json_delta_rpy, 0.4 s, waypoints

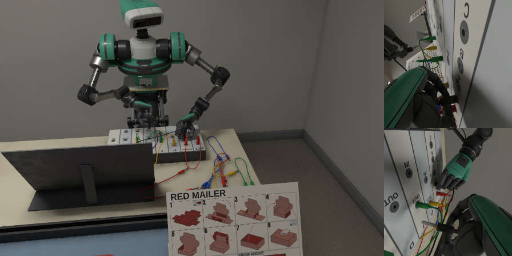R 582 19 154, 74 15 -66, -18 98 2, 2, tips 17 34 106, 18 57 108, 6 45 63, -10 43 56, -22 42 50. L 587 188 73, 82 -2 -58, -1 100 -5, 1, tips 15 -35 105, 18 -57 108, 6 -45 63, -10 -43 56, -22 -42 51. Base. Camera 2025 45 924, -87 11 -48, 12 99 0

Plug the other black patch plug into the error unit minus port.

{"right": {"position": {"x": 1.9, "y": 0.5, "z": -0.9}, "rotation": {"roll": 0.0, "pitch": 0.1, "yaw": 0.0}, "grip": 0.00, "thumb": {"thumb_x": 1.2, "thumb_y": 6.8, "thumb_z": -3.3}, "index": {"index_x": 1.0, "index_y": -6.1, "index_z": -3.1}, "middle": {"middle_x": 0.0, "middle_y": 0.0, "middle_z": 0.1}, "ring": {"ring_x": -0.1, "ring_y": 0.2, "ring_z": -0.2}, "little": {"little_x": 0.3, "little_y": 0.0, "little_z": -0.1}}, "left": {"position": {"x": -0.5, "y": 0.8, "z": -3.8}, "rotation": {"roll": 0.4, "pitch": 0.5, "yaw": -0.1}, "grip": 0.00, "thumb": {"thumb_x": 4.8, "thumb_y": -16.0, "thumb_z": -8.1}, "index": {"index_x": 4.0, "index_y": 17.6, "index_z": -11.2}, "middle": {"middle_x": 0.0, "middle_y": 0.0, "middle_z": -0.1}, "ring": {"ring_x": -0.2, "ring_y": -0.2, "ring_z": -0.1}, "little": {"little_x": 0.5, "little_y": 0.4, "little_z": 0.3}}, "base": {"forward": 0.0, "left": 0.1, "turn_left": 0.0}}
